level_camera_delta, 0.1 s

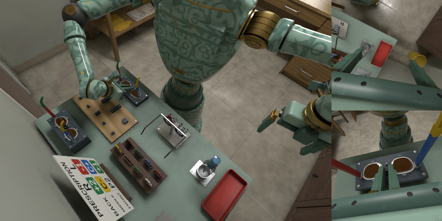R -139 713 533, 55 64 54, 71 -1 -71, 9. L 348 449 182, 0 100 0, 85 0 -53, 110. Base. Camera 759, 5 86 50, 100 -6 0

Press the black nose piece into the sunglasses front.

R500500500500500500491 L500499500 B500500500
